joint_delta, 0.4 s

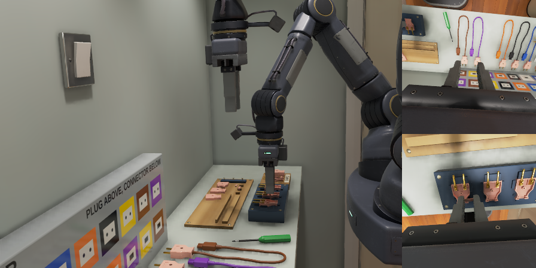R joints -26 40 7 112 -32 44 58, 372 -16 71, 0 0 -100, 1 -100 0, 16. L joints -15 7 -9 87 -19 88 7, 412 270 326, -1 0 -100, 0 100 0, 30. Torso joints 514. Base. Camera 269 1054 417, 25 -95 -18, -97 -25 -5

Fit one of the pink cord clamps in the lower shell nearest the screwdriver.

R473515499509500484533484 B500500500
